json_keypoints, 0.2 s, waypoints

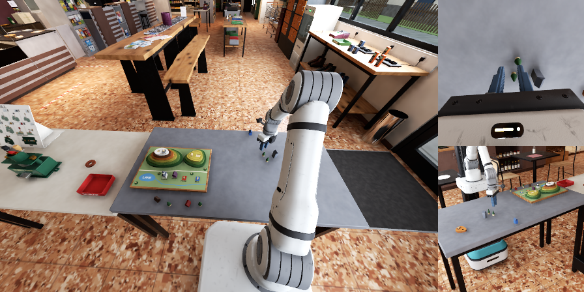R 608 -59 87, 0 0 -100, 64 -77 0, 24. Base. Camera 2 157 746, 67 6 -74, 9 -100 0
{"arm": {"points": [607.4, -59.6, 207.2, 593.9, -42.2, 87.2, 621.9, -75.9, 87.2]}, "base": [0.0, 0.0, 0.000]}

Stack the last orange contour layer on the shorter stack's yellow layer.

{"arm": {"points": [618.0, -120.5, 202.9, 611.4, -100.5, 82.8, 625.8, -141.9, 83.1]}, "base": [0.2, 0.0, 0.000]}
